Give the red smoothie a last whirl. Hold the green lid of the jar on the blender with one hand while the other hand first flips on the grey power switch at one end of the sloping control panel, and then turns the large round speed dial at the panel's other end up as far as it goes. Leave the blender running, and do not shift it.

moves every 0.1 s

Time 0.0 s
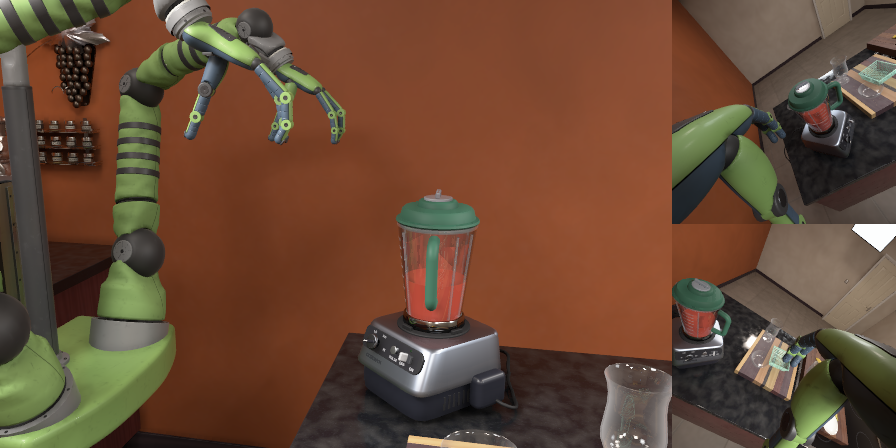C513 R464522477500600500598500478118t515472641i523610644m506610644e356507461 L483532585500600500402500522118t515527641i523390644m506390644e383508640

R499499500t500501500 L499499500m500501500
R501505502498498499500t500506502i500494500m500494500 L503499498t500496502i500505500m500505500
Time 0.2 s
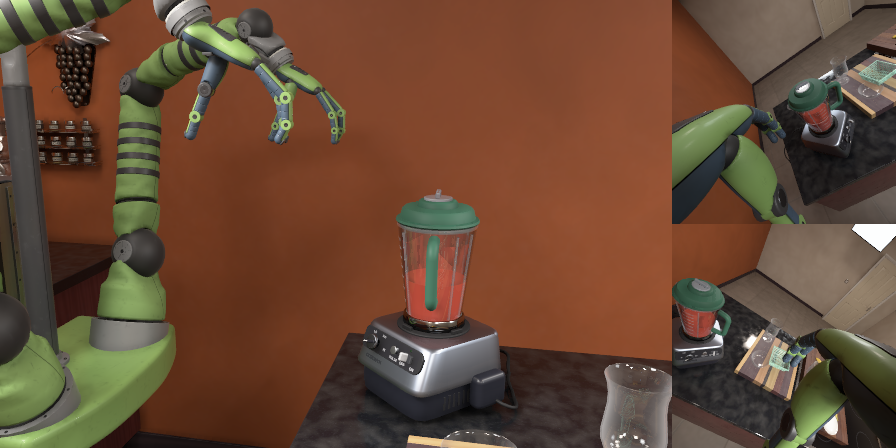C513 R464521477500600500598500478118t515473641i523610644m506610644e356507461 L483532585500600500402500522118t515527641i523390644m506390644e383508640

R505514505494495499500t500511502i500488500m500488500 L509500494499500500500
R511528509489489497500t500511504i500488500m500488500 L519500488498499501500i500505500m500504500
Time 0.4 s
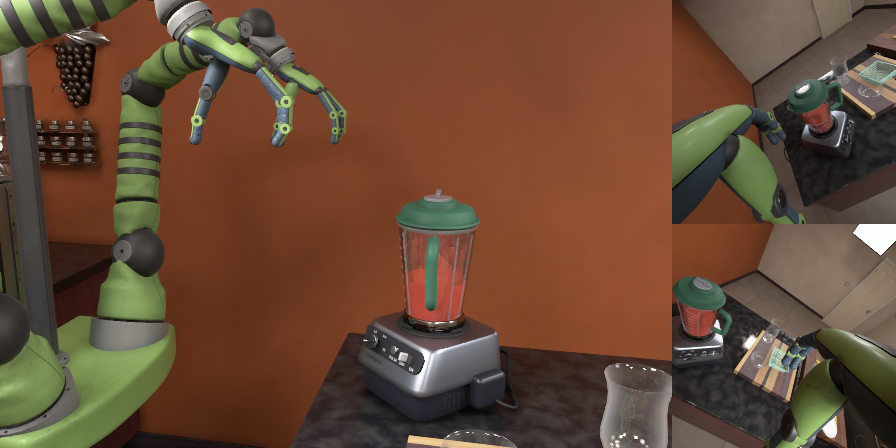C513 R465524478501600497598499481105t515481643i523601644m506602644e355507461 L485532584500600500402500522114t515524642i523394644m506394644e384508640

R516541514484484496500t500512501i500488500m500488500 L528501482497499501500t500495502m500501500
R520550517480479495500t500509499i500488500m500488500 L536502477497498501500t500499500m500501500
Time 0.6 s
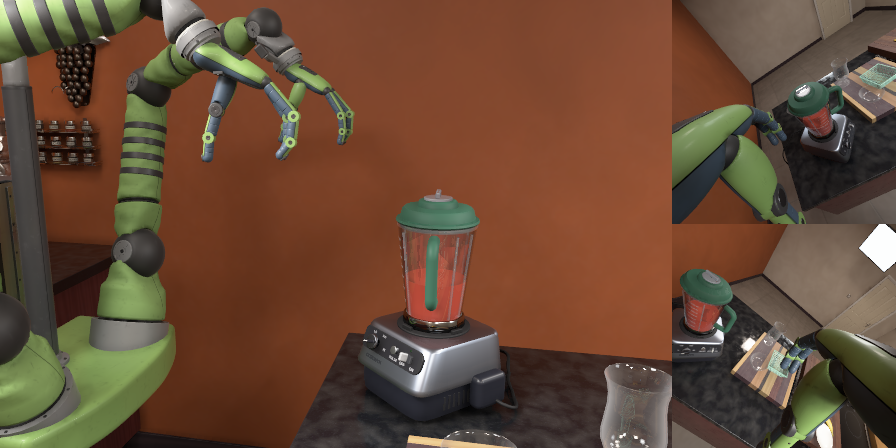C513 R468530479503599488599495490091t515488645i523594644m506595644e355507461 L489532582499600498402499521111t515522643i523396644m506395644e388508638

R521554518479477494500t500505498i500488500m500488500 L539502475497498500500
R522555518479475494500t500505500i500488500m500488500 L540502474496498500500
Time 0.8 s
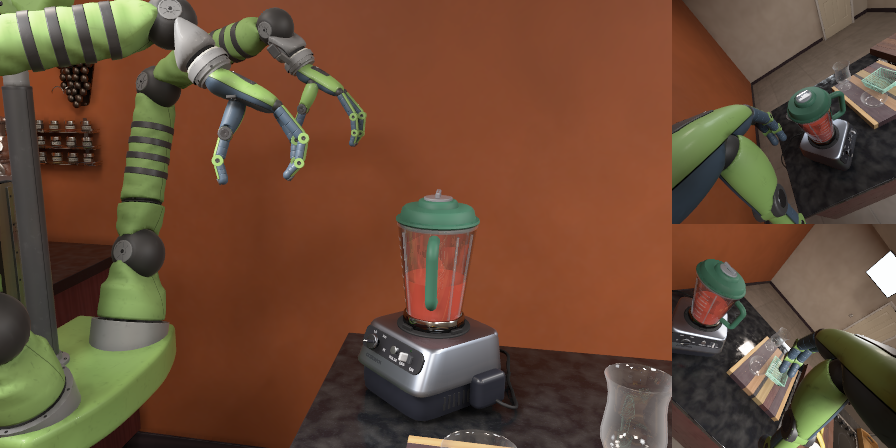C513 R472539482508597477600492503080t515491644i523586644m506587644e354507461 L496533578498600497402499520111t515522643i523396644m506395644e394507636

R521555518480474494500t500506501i500488500m500488500 L540502474496497500500t500501500
R521555517481473494500t500508499i500488500m500488500 L540503474495497500500
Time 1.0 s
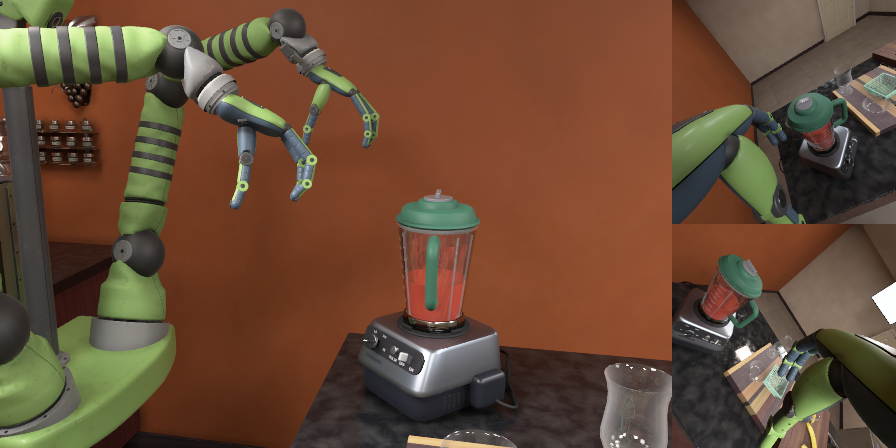C513 R476547484515594468598490518070t515493645i523578644m506579644e354507461 L502533573498600494402499518112t515523643i523396644m506395644e401507633

R520555517482473494500t500508499i500495500m500495500 L540504475496497500500
R520554517483472493500t500506501i500496500m500496500 L540504475495496500500
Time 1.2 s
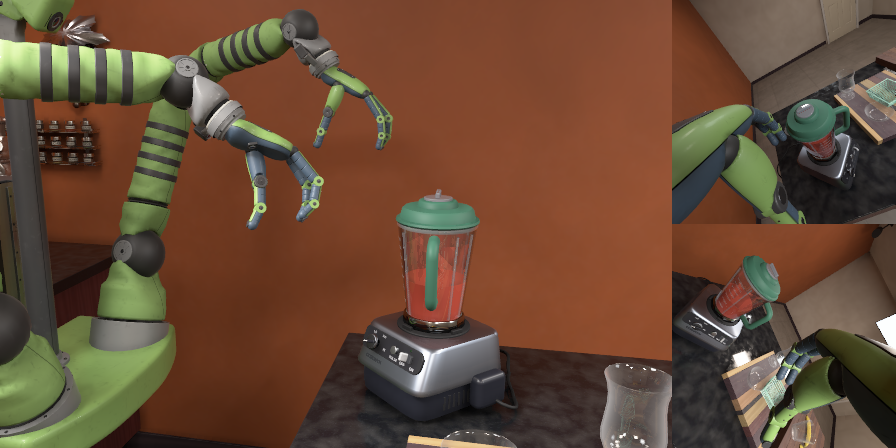C513 R480556486523590462594490533061t515498645i523574644m506575644e355507461 L509534569498600492401499517112t515523643i523396644m506395644e407508630

R520554517484472493500t500510501 L539505475495496499500
R521554516486471494500t500505501i500496499m500498499 L539506475495495499500
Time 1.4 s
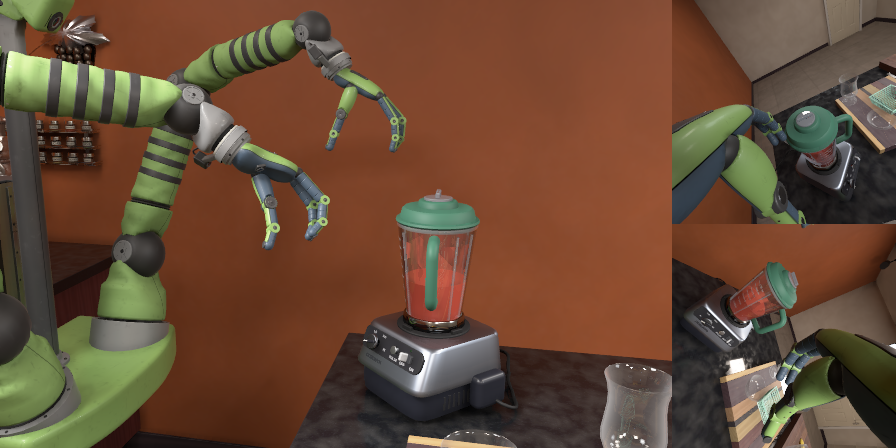C513 R484564488532585458587490548054t515503645i523572644m506573644e357507461 L515535565498599489401500514112t515523643i523396644m506395644e413509627

R521554515487471494500t500523503i499485496m500492498 L539507475495495499500
R522553515488470494500t500503500i500501500m500499500 L539507475495495499500
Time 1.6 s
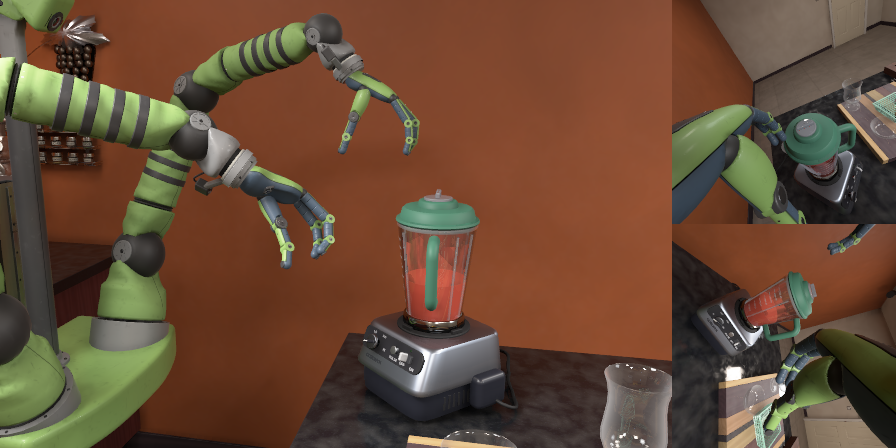C513 R488572491541581458578492562037t515514647i523564642m506569642e360507460 L521536561499599487401500512112t515522643i523396644m506395644e419510624

R522553515489469493500t500507501i500499500m500499500 L539509475495495499500
R522550514491469493500t500494498i501509502m500504501 L538510476495494499500
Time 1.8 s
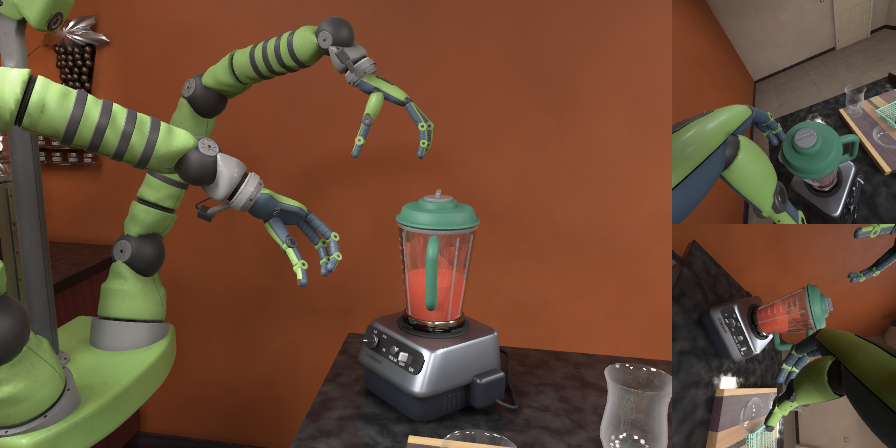C513 R493580493551577461567493574041t515513647i523568643m506570643e364507460 L528537557500599484400501509112t515522643i523396644m506395644e425512621

R521547513493471493500t500497499i500504501 L536511477495494499500
R519544512494472494500e535505499 L533511479495494499500
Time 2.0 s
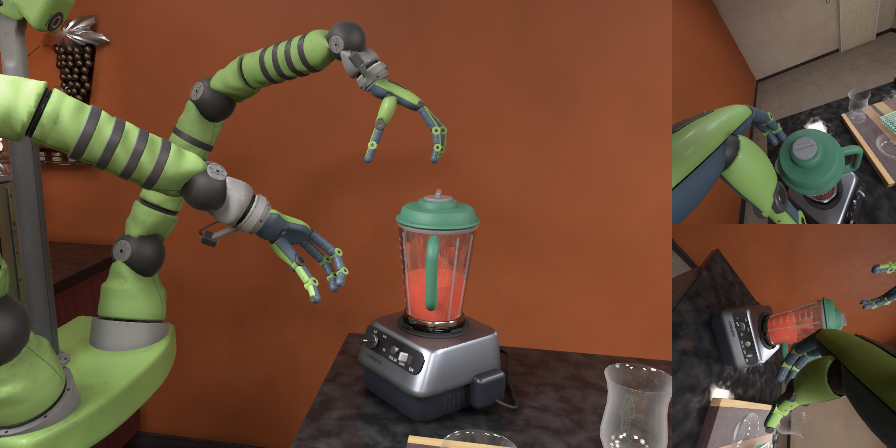C513 R497587495559573467554494584046t515511646i523572644m506572643e369508459 L534539553500598481400501506112t515522643i523396644m506395644e430514617

R517539511496475494500t500498500e533504504 L528511481495494498500
R515534510496477494500 L525512484496494498500
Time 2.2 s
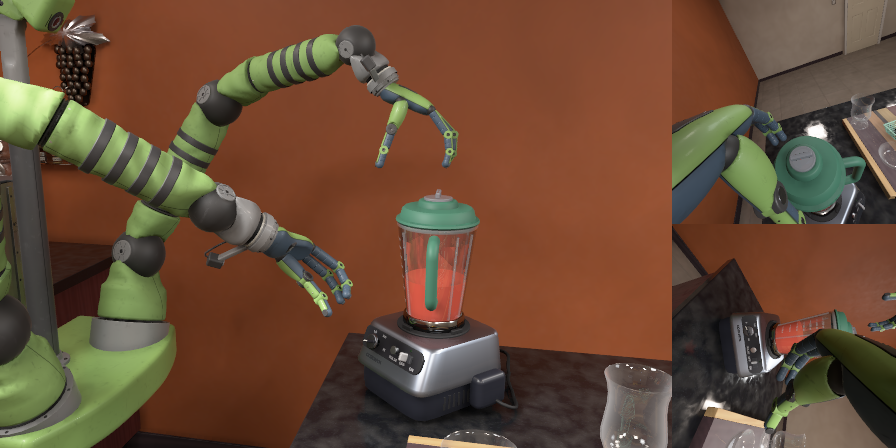C513 R500594497566571474542495591048t515510646i523572644m506572643e374509459 L538541550502598479400502502112t515522643i523396644m506395644e434516614

R515531509497479494500 L522513486496494499500
R517533509498477492500 L522514486497494499500
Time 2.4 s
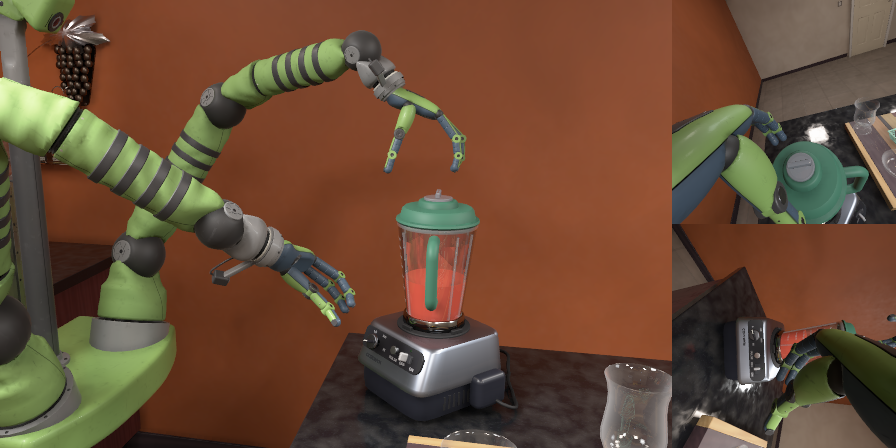C513 R503598499571568480531496595048t515509646i523572644m506572643e379510460 L542543548503597477400503499112t515522643i523396644m506395644e436517612

R520536510499473491500 L521516486497495500500
R522538510500470489500 L518515488497495500500
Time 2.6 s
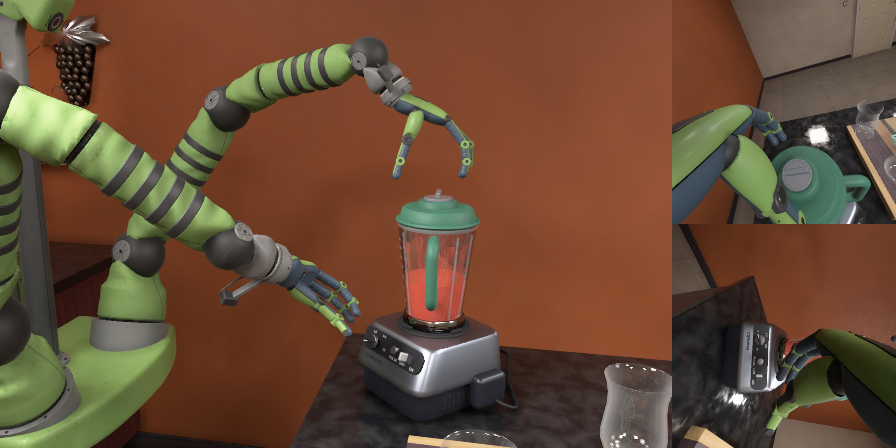C513 R506604501576564490517495598048t515509646i523572644m506572643e385511459 L546546545503597476400503496112t515522643i523396644m506395644e439519609

R522538509500469488500 L513513492498496500500
R521536509501470487500 L507508495
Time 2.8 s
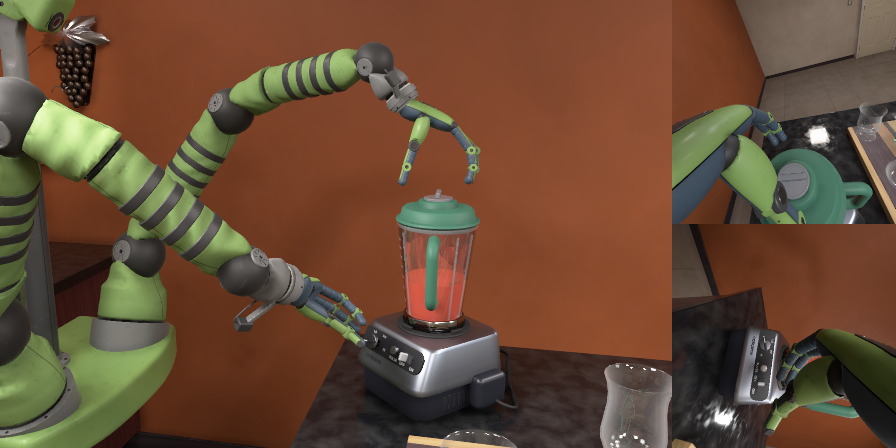C513 R510609503580559504500495600048t515509646i523572644m506572643e394515458 L548548544504597475400502494112t515522643i523396644m506395644e441520608

R521533509501470487500
R520530509502470486500
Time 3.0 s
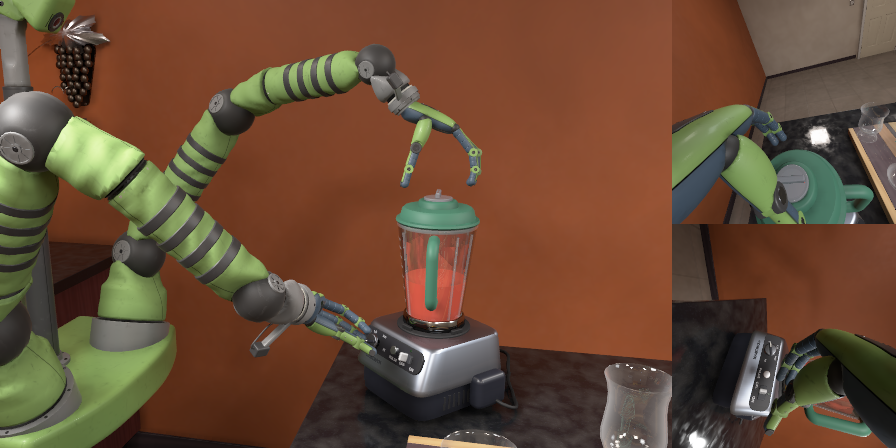C513 R514614506583553517483495598048t515509646i523572644m506572643e402519456 L549549544504597474400503493112t515522643i523396644m506395644e442520607

R520527508501471486500
R517523507501473487500
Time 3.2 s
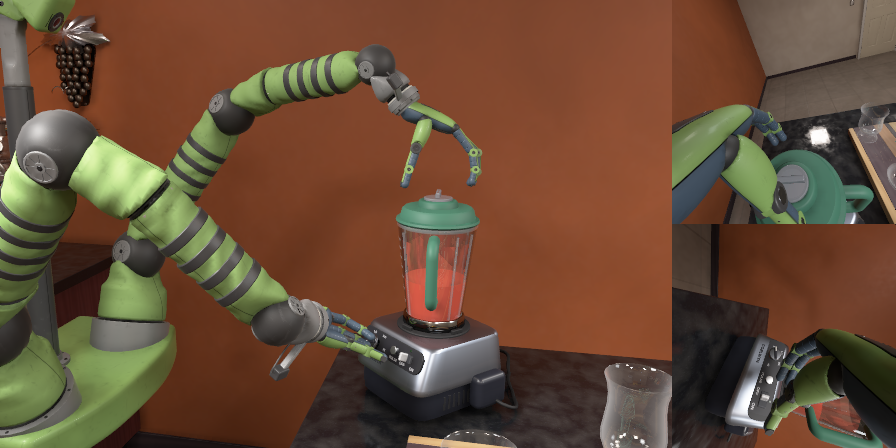C513 R517618508583547531467496594048t515509646i523572644m506572643e411525454 L549549543504597474400503493112t515522643i523396644m506395644e442520607

R515519505501477488500
R511514504501481490500
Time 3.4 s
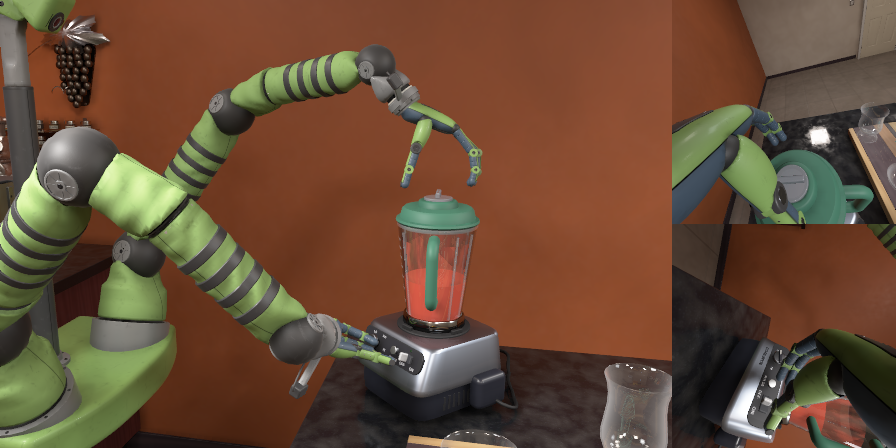C513 R520621509581542541455498589048t515509646i523572644m506572643e417530453 L549549543504597474400503493112t515522643i523396644m506395644e442520607

R508510503501486492500
hold
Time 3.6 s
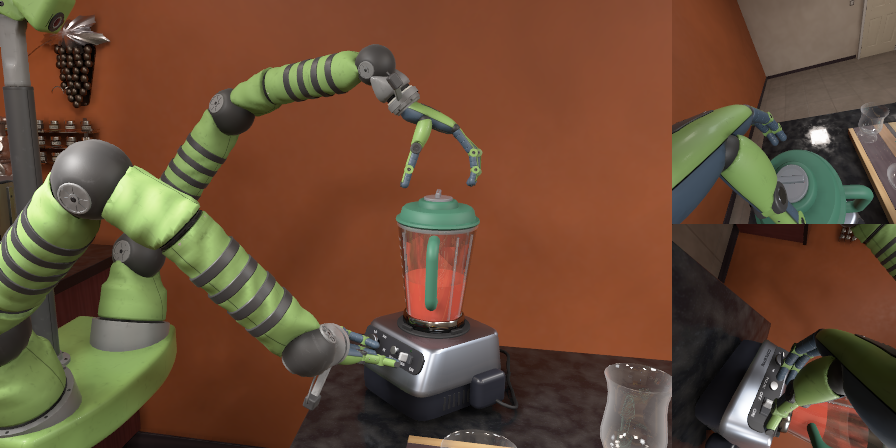C513 R521623510579538548448499586048t515509646i523572644m506572643e421534452 L549549543504597474400503493112t515522643i523396644m506395644e442520607

hold
hold
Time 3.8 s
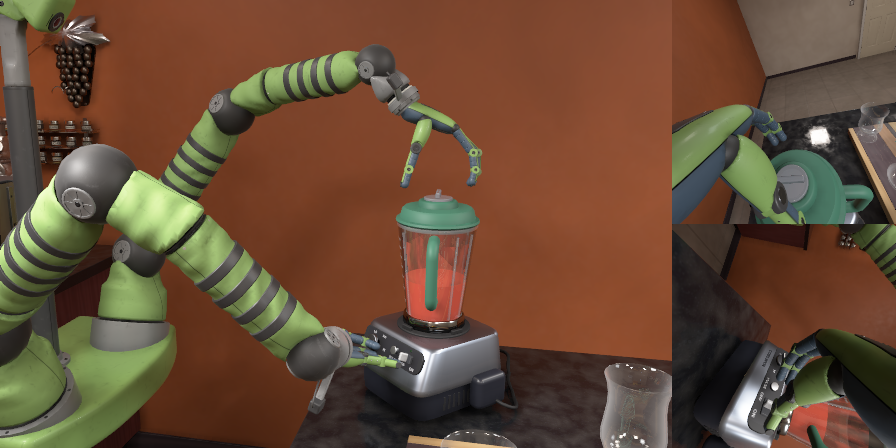C513 R521623510579537550447500585048t515509646i523572644m506572643e423536452 L549549543504597474400503493112t515522643i523396644m506395644e441520607

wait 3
R499498501 L498499501
hold
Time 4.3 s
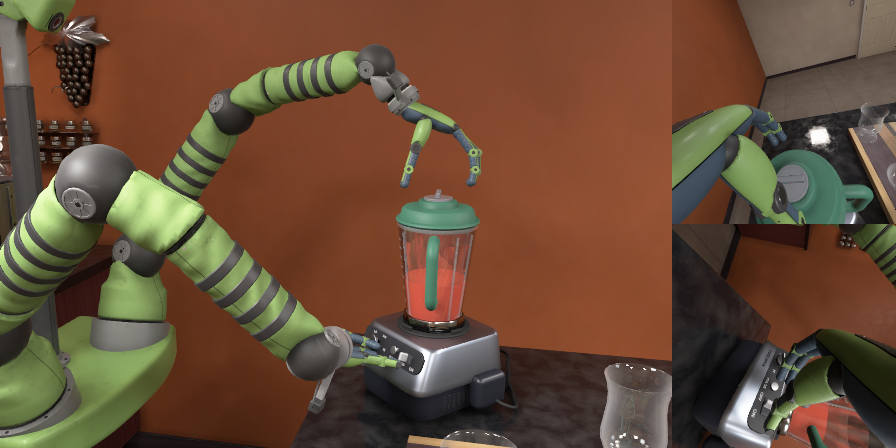C513 R521623510579537549447500585048t515509646i523572644m506572643e423536452 L549549543504597474400503493112t515522643i523396644m506395644e442520607

hold
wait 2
R501498501499499500500 L498504501t500494500i500506500m500506500
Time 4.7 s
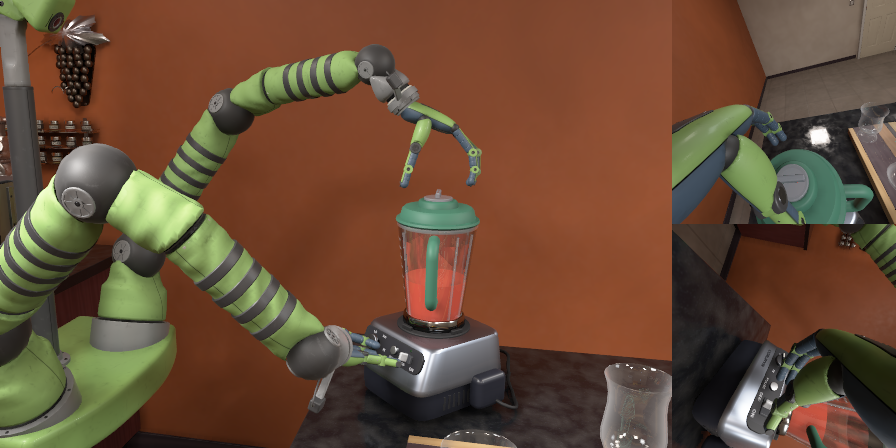C513 R521623510579537549447500585048t515509646i523572644m506572643e423536452 L548549544504597474400503493112t515522643i523396644m506395644e441520607

R504498502 L498510501500499500500t500492502i500512500m500512500
R508500504 L499518501t500490501i500512500m500512500
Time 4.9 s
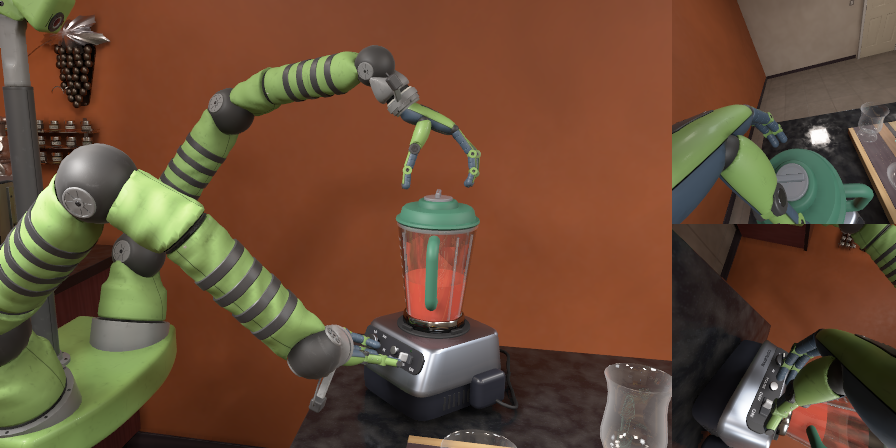C513 R522622510578537550446500584048t515509646i523572644m506572643e423536453 L548550544504597474400503493100t515517644i523402644m506402644e441520608

R511503505 L499524501t500490500i500512500m500512500
R513505506 L499523501t500493499i500512500m500512500
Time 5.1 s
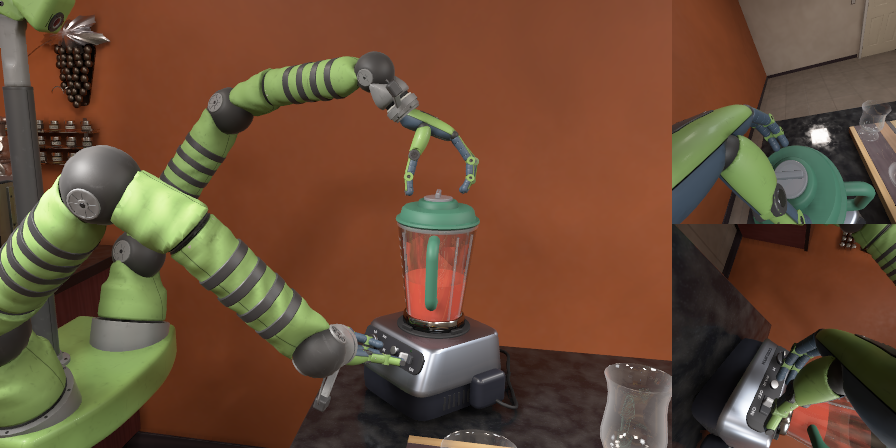C513 R523623511578537550446500584048t515509646i523572644m506572643e424537453 L548553544504597475400502492086t515511644i523410644m506409644e441520608

R513505506 L498519501t500496499i500512500m500512500
R513505506 L498513501t500499497i500512500m500512500
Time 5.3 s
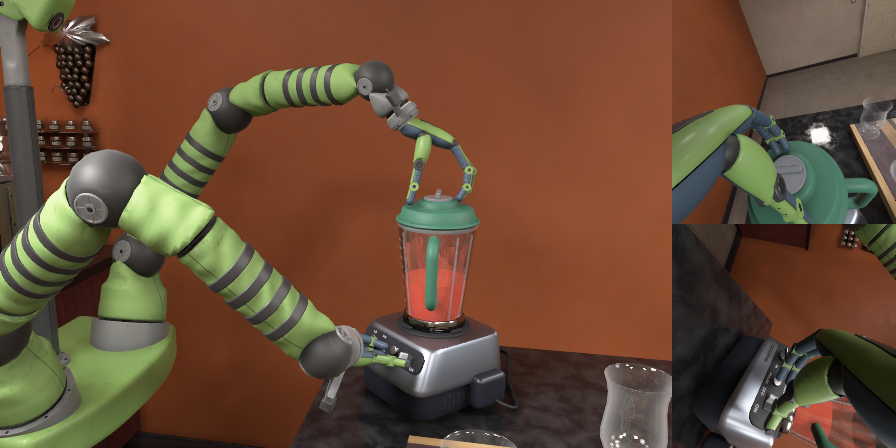C513 R526624512578537550446500584048t515509646i523572644m506572643e426538454 L549557544505597475400503492079t515511645i523418644m506416644e440519609

R512504505 L498509501t500493499i500499500m500499500
R511504504 L497508500t500490502i500498500m500498500
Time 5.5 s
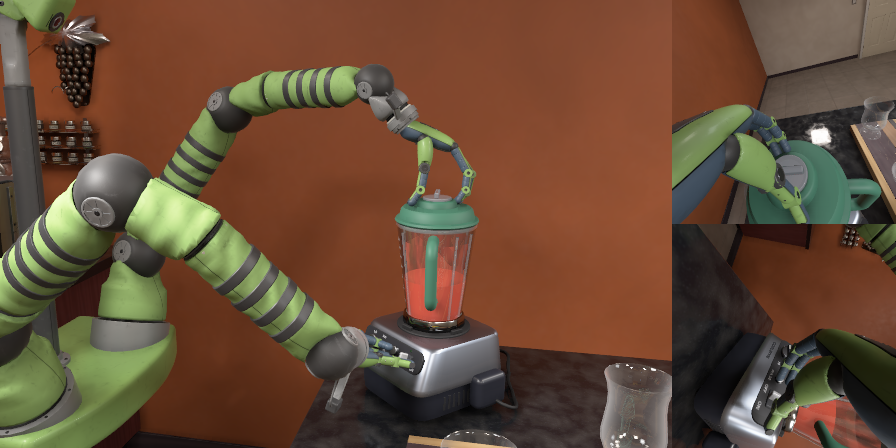C513 R528625513578537550446500584048t515509646i523572644m506572643e428539454 L549558544505596474400503492074t515508643i524420644m506418644e440519610

R509503503 Lt500488502
R507501501 L497506500t499500500i500502500m500501501
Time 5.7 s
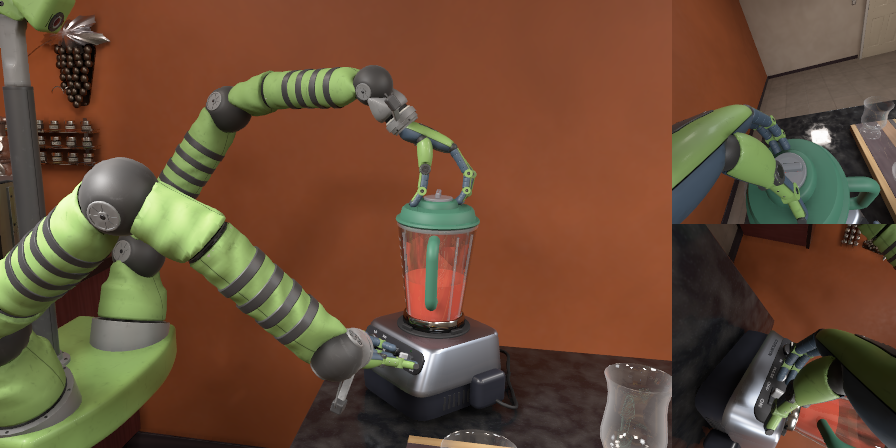C513 R529625513578537550446500584048t515509646i523572644m506572643e429541455 L548558544506596474400504492072t515503644i524416644m506415643e440519610

R506501500 Lt500497501i499507499m500505500
R505500497 L499508500m500505500
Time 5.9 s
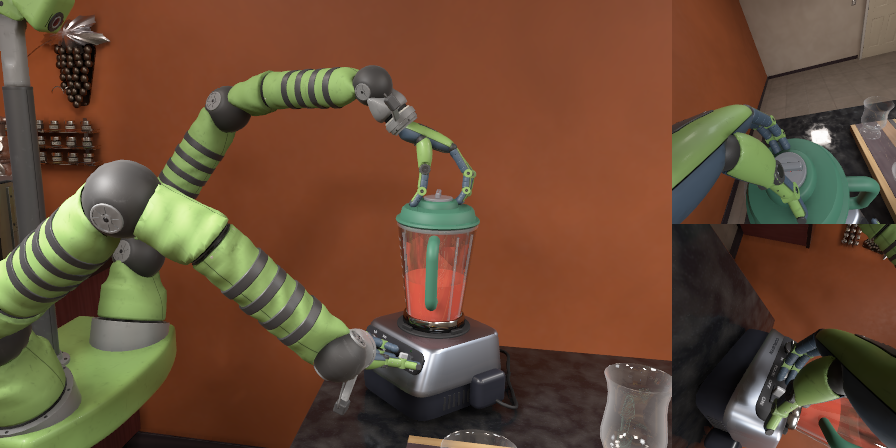C513 R531626513578537550446500584048t515509646i523572644m506572643e430541455 L548558544506596474400504492073t515503644i524416644m506415643e439519610

R504500496 L498509501t500497501
R503499494 L497510501i499505500
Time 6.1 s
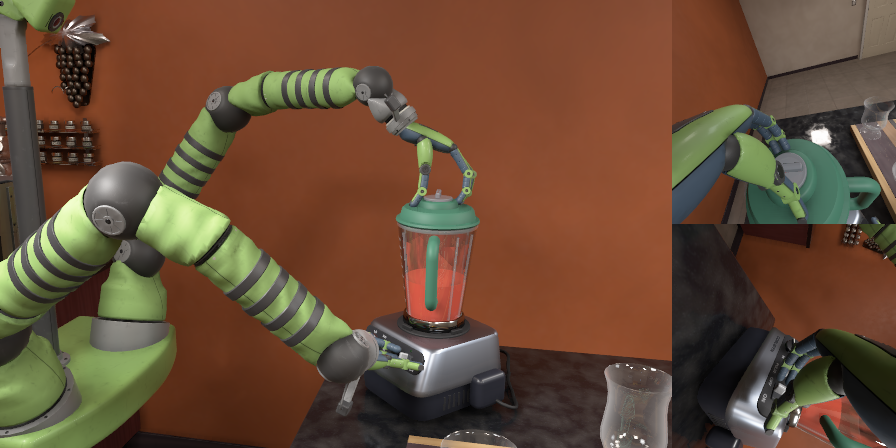C513 R531626513578537550446500584048t515509646i523572644m506572643e430542455 L549558544506596474400504492072t516504644i523417643m507416643e439519610

R503499493 L497511501
R503499492
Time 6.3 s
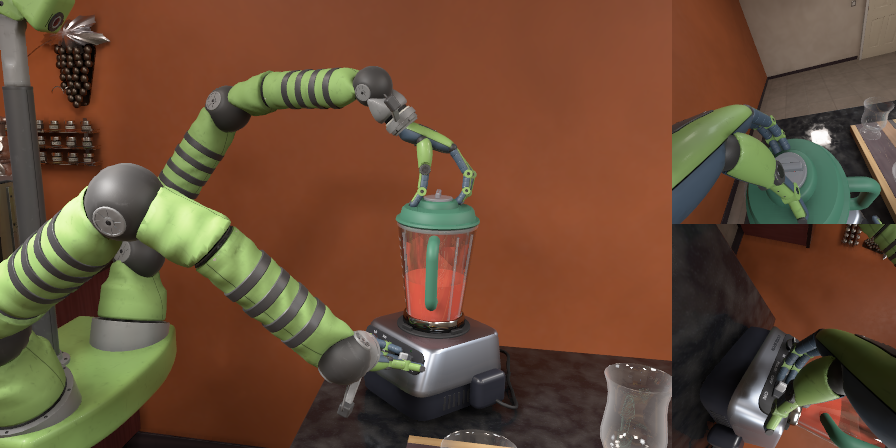C513 R532626512578537550446500584049t515509646i523573644m506573644e431542455 L548558544506596474400504492073t516504644i523417644m507416642e439519610

R504499491
R504499491500500500500
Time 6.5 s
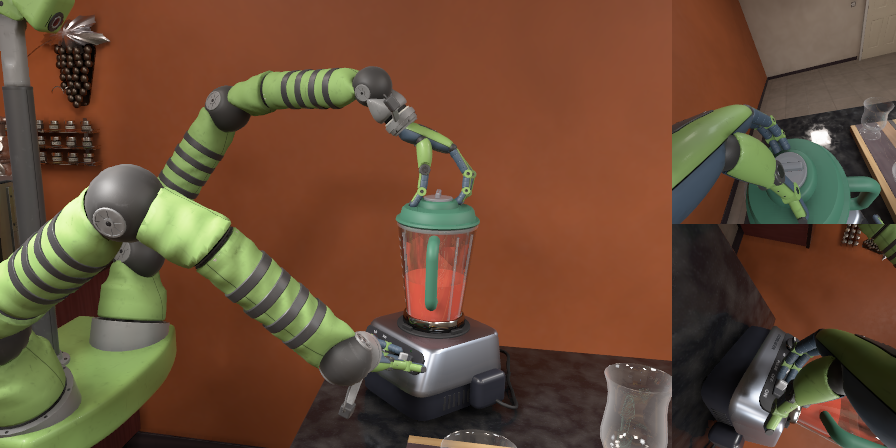C513 R532626511578537550446500584052t515509646i523576644m506576644e431543455 L548558544506596474400504492073t516504644i523417644m507416642e439519611

R505499490i500496499m500496499
R504499491i500494499m500494499
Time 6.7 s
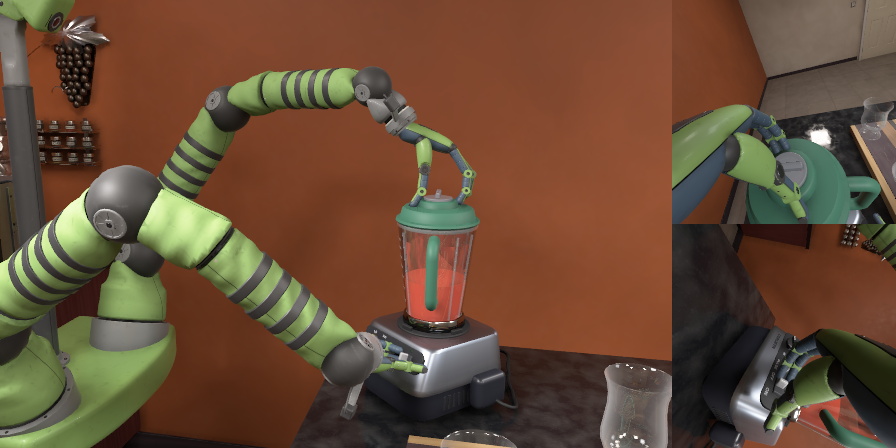C513 R533626511578537551445500584054t515509646i523578645m506578644e431543455 L548558544506596474400504493073t516504644i524417644m507416642e439519611

Ri500493499m500493499
R498499500i499494499m500494499
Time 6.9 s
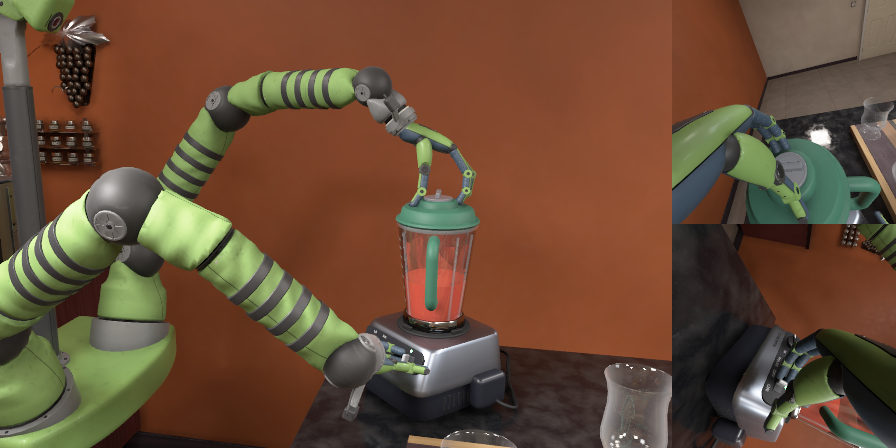C513 R533626509578537551445500584051t515509646i524575644m506576644e431544454 L548558544506596474400504493073t516504644i523417644m507416642e439519611

R492498504
R483496509501501500500i499493499m500493499
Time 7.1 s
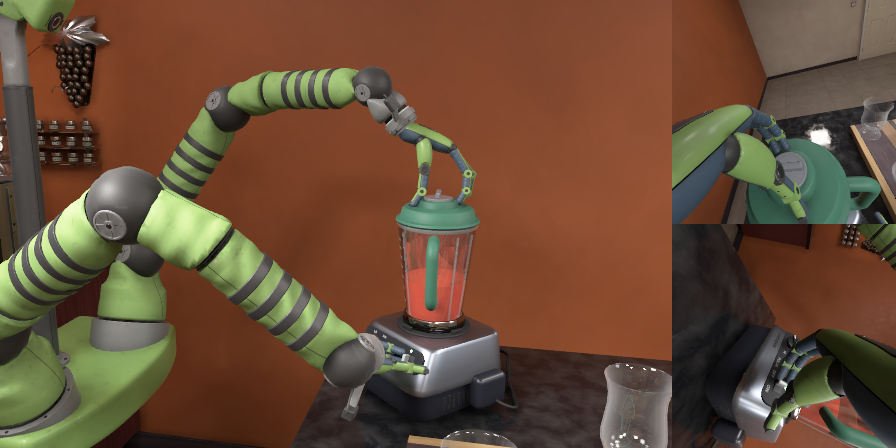C513 R533626510578537550446500584050t515509646i523573644m506574644e431543454 L548558544506596474400504493073t516504644i523417644m507416642e439519611

R474494515503502502500
R467494523505503503500i500498500m500498499
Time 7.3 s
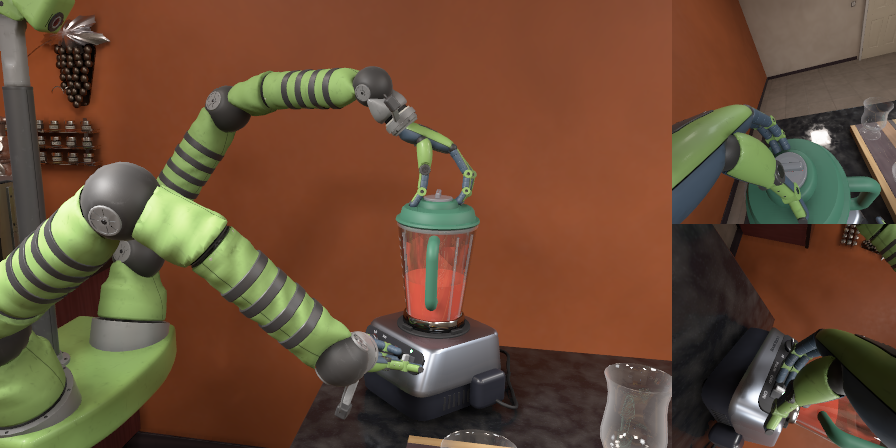C513 R530625511578537550446499584045t515509646i523569643m506569643e429541454 L549558544506596474400504492073t516504644i523417644m507416642e439519611

R465495530507503505500i500503500m500503500
R465496535509504506500
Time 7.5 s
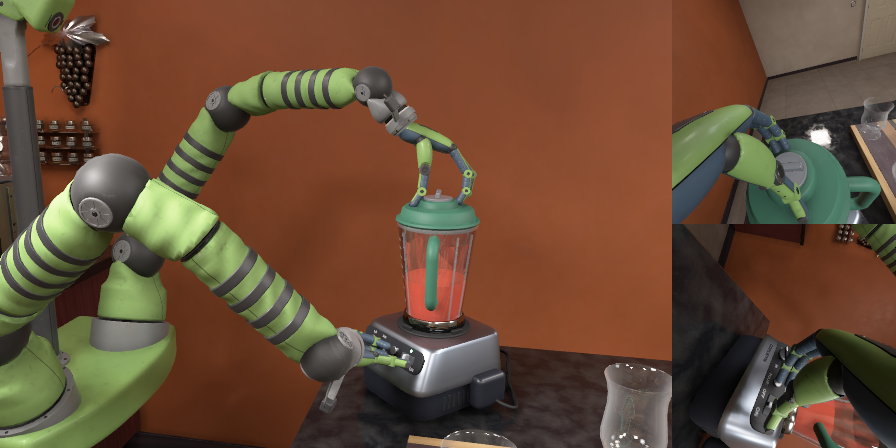C513 R525624515578537550448495585045t515509646i523569643m506569643e426538454 L548558544506596474400504492073t516504644i523417644m507416642e439519611

R467498538510504507500m500503501
R471499538511505507500i500502501
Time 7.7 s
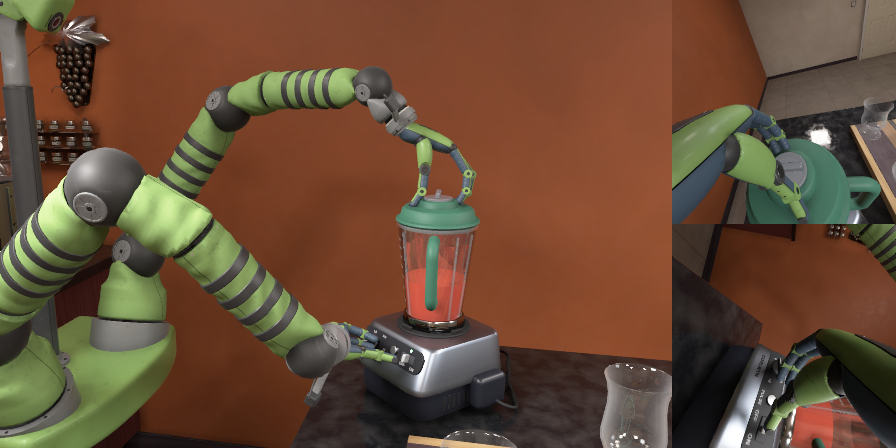C513 R519624521578537550450489586048t515509646i523572643m506572643e425537454 L548558544506596474400504493073t516504644i523417644m507416642e439519611

R476501536511505507500
R484503532510505506500
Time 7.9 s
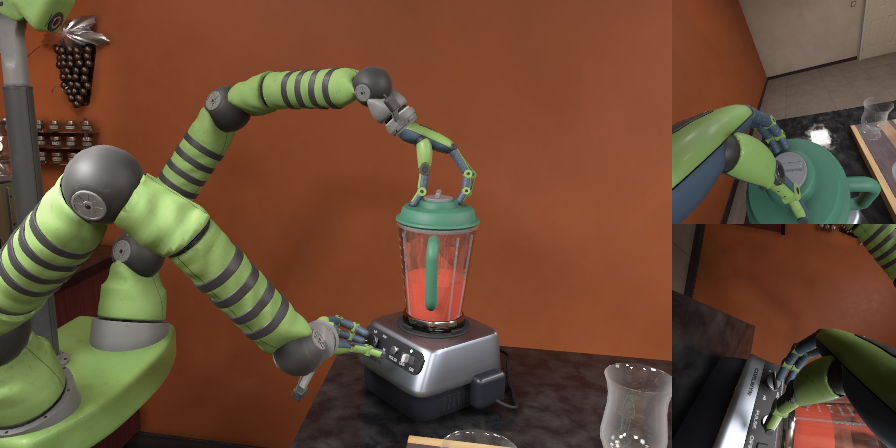C513 R515624527578537550453482587049t515509646i523573644m506572644e424536454 L548558544506596474400504493073t516504644i523417644m507416642e439519611

R492504526508504505500
R499505521506503504500
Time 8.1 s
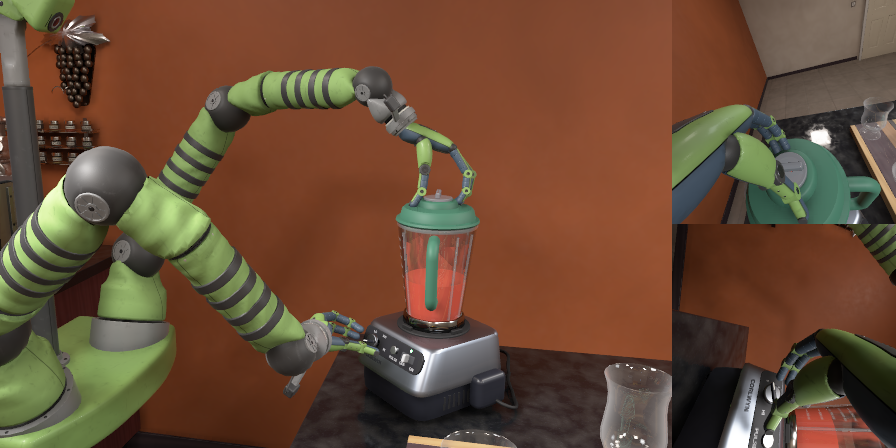C513 R514625531578537550456476587049t515509646i523573644m506572644e425537454 L548558544506596474400504493073t516504644i523417644m507416642e439519611

R504505515
R507504511503501501500
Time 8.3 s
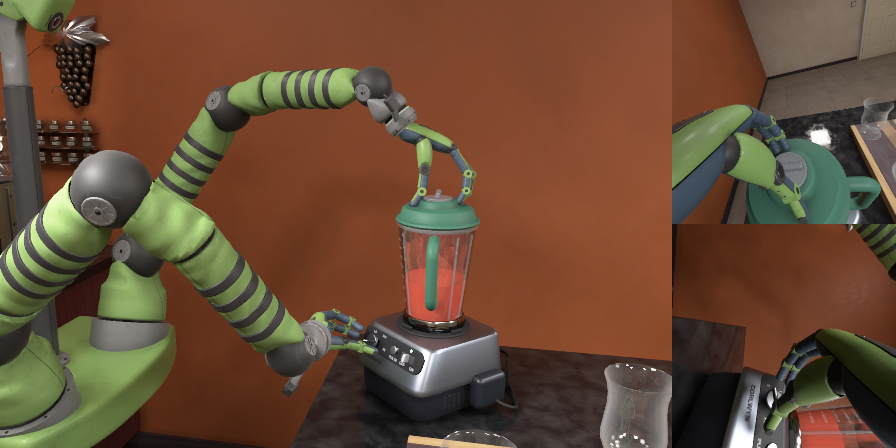C513 R514626534578538550458473587049t515509646i523573644m506572644e427538455 L548558544506596474400504493073t516504644i523417644m507416642e439519611

R508504508
R507503507
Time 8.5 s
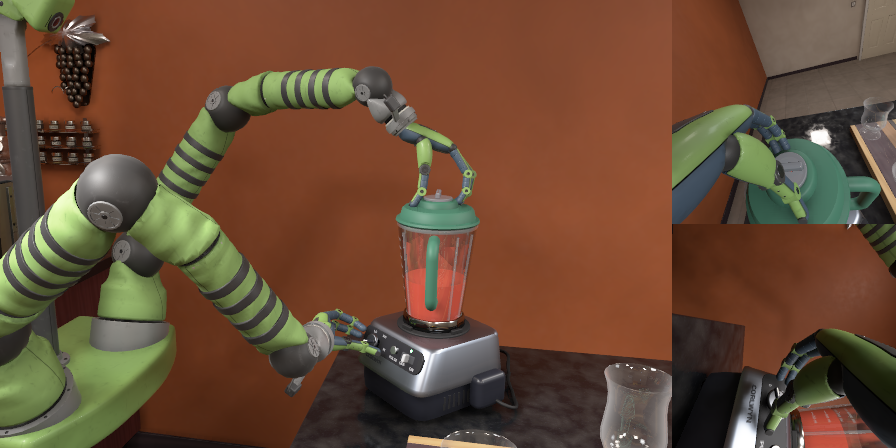C513 R515626535578537550458472586049t515509646i523573644m506572644e428540455 L548558544506596474400504493073t516504644i523417644m507416642e439519611

R506502505
hold
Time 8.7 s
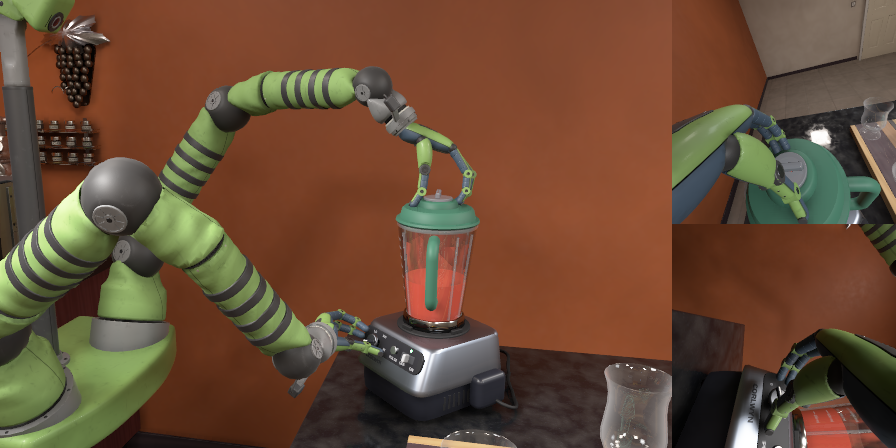C513 R517627536578537550458471586049t515509646i523573644m506572644e429541456 L548558544506596474400504493073t516504644i523417644m507416642e439519611

hold
hold
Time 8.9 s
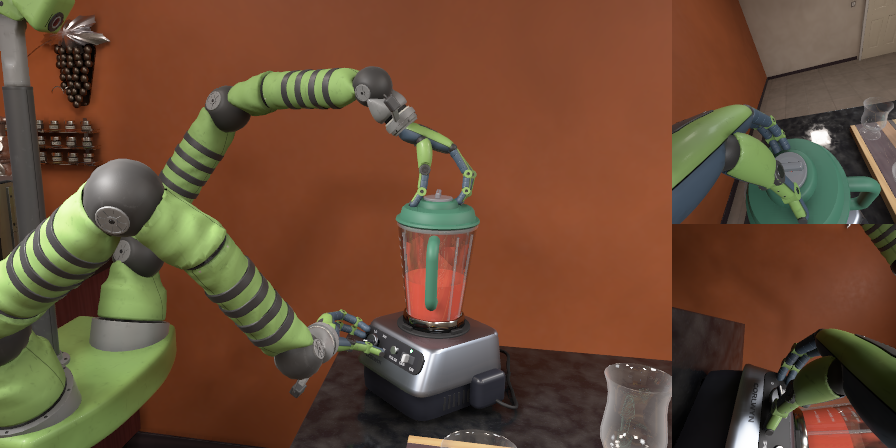C513 R517627536578537550458471586049t515509646i523573644m506572644e430541456 L548558544506596474400504493073t516504644i523417644m507416642e439519611

hold
Rt500505500i500494500m500495500
R500499500
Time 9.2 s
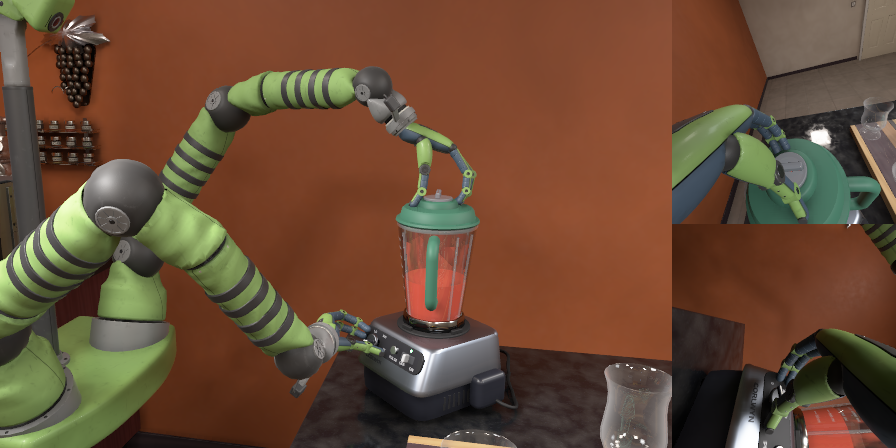C513 R517627536578537550458471586043t515511646i523570644m506570644e430541456 L548558544506596474400504493073t516504644i523417644m507416642e439519611

Rt500505500i500494499m500495499
Rt500505500i500494499m500495499
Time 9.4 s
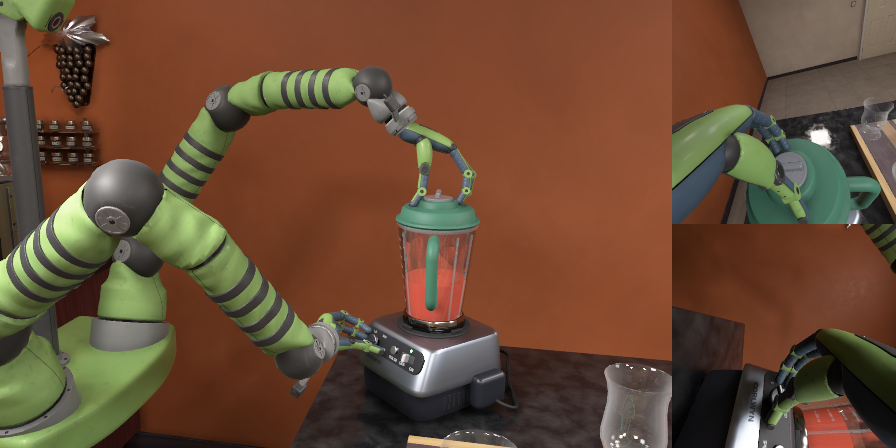C513 R517627536578537550458471586037t515515646i523566644m506567643e430541456 L548558544506596474400504493073t516504644i523417644m507416642e439519611

Rt500505500i500495500m500495500
Rt500505500i500496500
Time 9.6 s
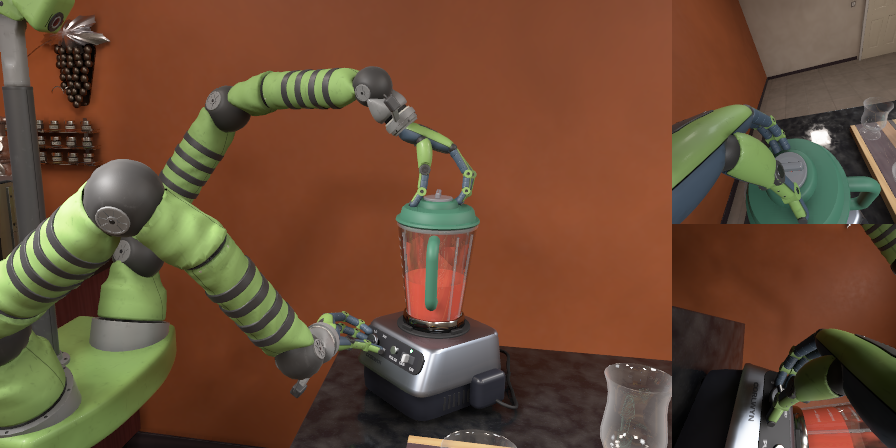C513 R517627536578537550459471586030t515518647i523563644m506563643e430541456 L548558544506596474400504493073t516504644i523417644m507416642e439519611

Rt499500500i500496500m500496500
Rt500499500i500495500m500495500
Rt500501500i500499500m500500499
R499499500501500501500t500512501i499496498m500499499
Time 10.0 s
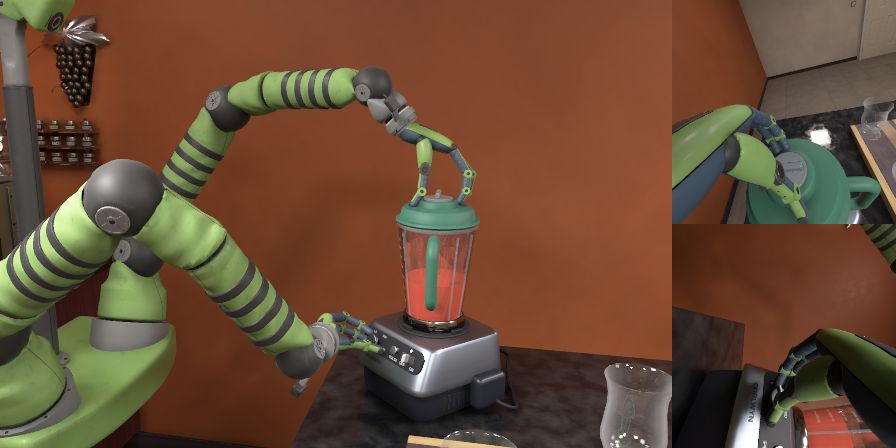C513 R517627537578537550458471586029t515517647i523560644m506561644e430541456 L548558544506596474400504493073t516504644i523417644m507416642e439519611

R499499500506503504500t501522500i499491496m500496498
R499499501513506508500t501528499i498486494m500493497
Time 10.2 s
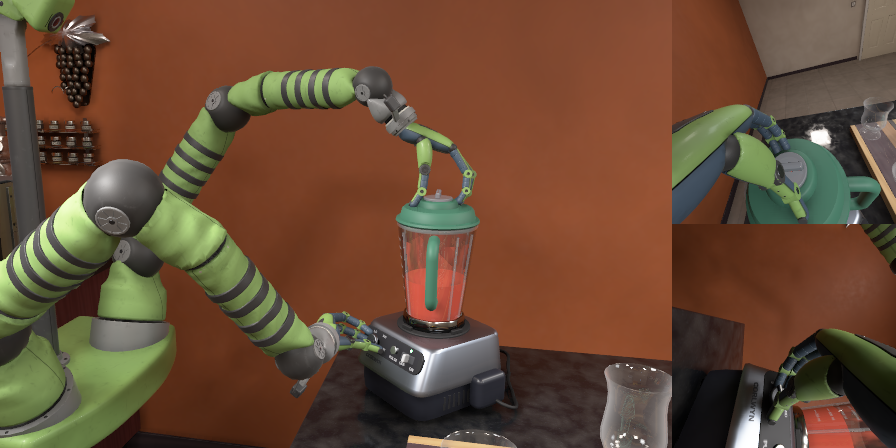C513 R517627536578537550459470586026t515520647i523561644m506562643e430541456 L548558544506596474400504493073t516504644i523417644m507416642e439519611

R499499501523511514500
R499499502532515520500i498485495m500492497
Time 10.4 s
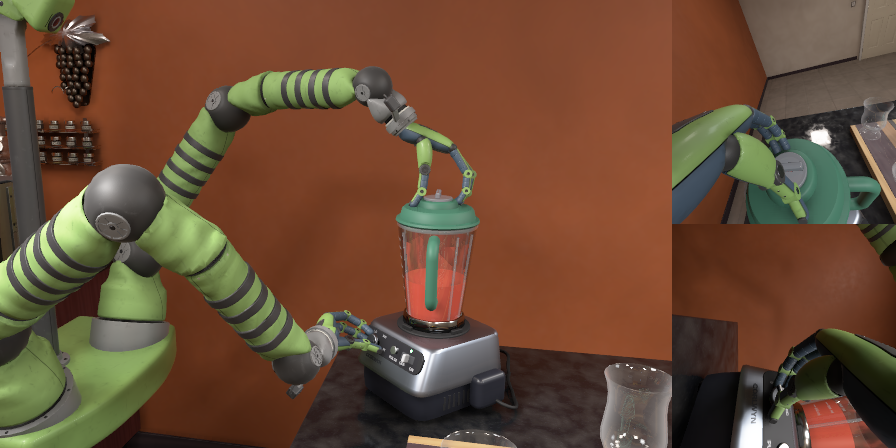C513 R517627536578537550465460585024t513521647i523560643m506562643e431543454 L548558544506596474400504492073t516504644i523417644m507416642e439519611

R499498502542519526500t504525499
R500498501549523531500t506525499i498486495m499491497
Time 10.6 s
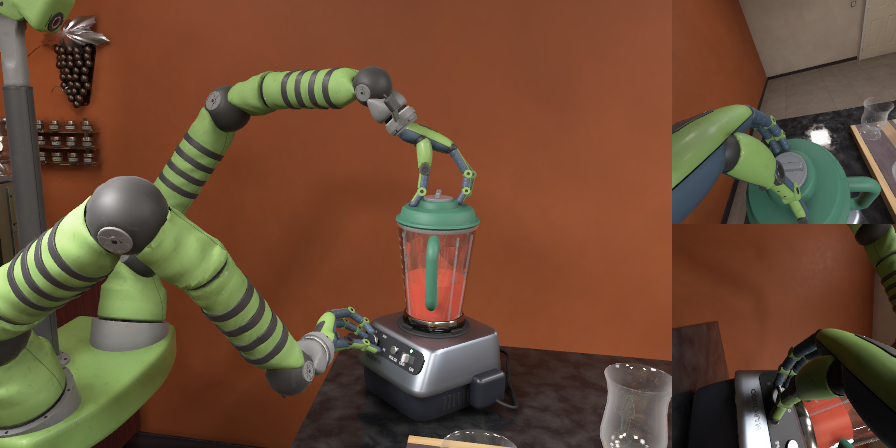C513 R517627536578538550479441578024t512521646i524559643m507561643e432547451 L548558544506596474400504492073t516504644i523417644m507416642e439519611

R500498501555526534500
R500498501558527536500
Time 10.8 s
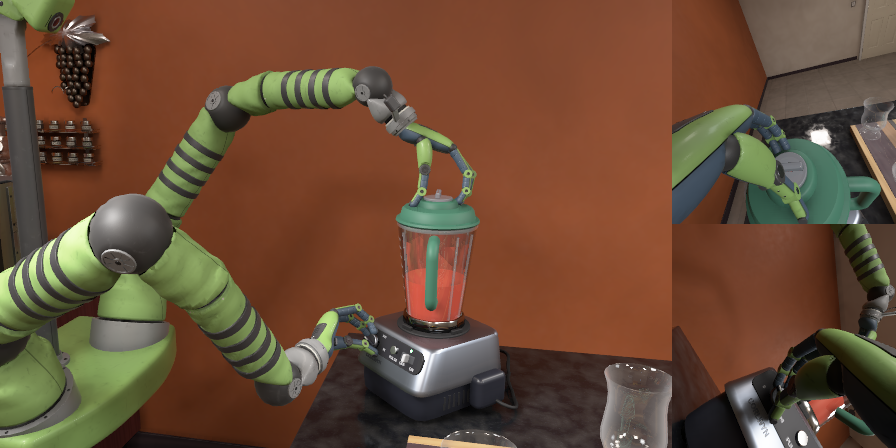C513 R517627536578538550501419559024t514521646i524559643m506561643e434553448 L548558544506596474400504492073t516504644i523417644m507416642e439519611

R500498501559528537500
R500499500560528537500
